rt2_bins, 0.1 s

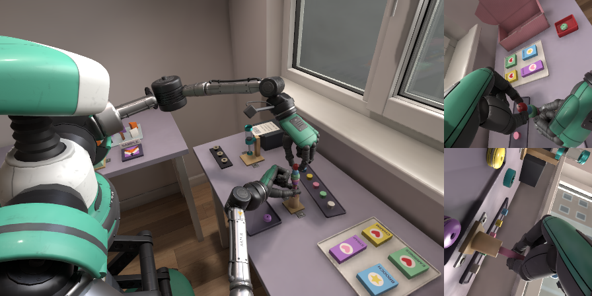R 623 -43 80, 89 -31 -34, 33 94 1, 0, tips 18 35 124, 19 52 126, 7 45 63, -10 43 56, -22 42 51. L 617 -46 174, 0 0 -100, -31 95 0, 4, tips 15 -33 124, 15 -60 126, 6 -44 70, -10 -41 62, -21 -40 56. Base. Camera 289 -452 603, 24 78 -57, 93 -36 -11

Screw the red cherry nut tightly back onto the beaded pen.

0 128 128 128 128 128 128 255 128 128 128 128 128 128 128 128 128 128 128 128 128 128 128 128 128 128 128 128 128 255 128 128 128 128 129 128 128 128 128 128 128 128 128 128 128 128 128 128
